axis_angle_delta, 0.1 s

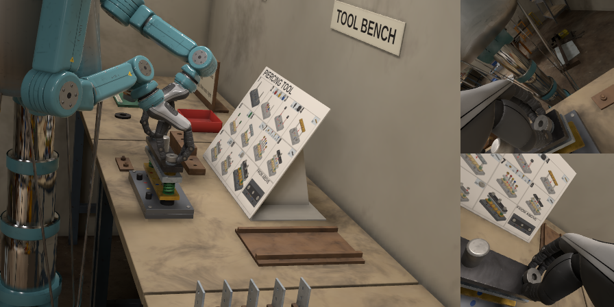R 294 -179 970, 0 1 -100, 87 -49 0, 23, tips 16 27 125, 24 64 126, 6 65 125. L 327 9 972, -1 -1 -100, 100 2 -1, 23, tips 14 -27 125, 24 -65 125, 5 -65 125. Base. Camera -370 -1679 1520, 46 83 -31, 89 -44 12

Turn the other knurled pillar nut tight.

right position: 0.0 0.0 0.0; rotation: -0.04 0.01 1.00 8.4; gripper: 2.4; thumb: 0.0 -0.1 0.0; index: 0.0 0.1 0.0; middle: 0.0 0.1 0.0
left position: -0.2 0.1 0.0; rotation: 0.09 -0.02 1.00 8.2; gripper: 2.4; thumb: 0.1 0.1 0.0; index: 0.0 -0.2 0.0; middle: 0.0 -0.2 0.0
base: 0.0 0.0 0.0
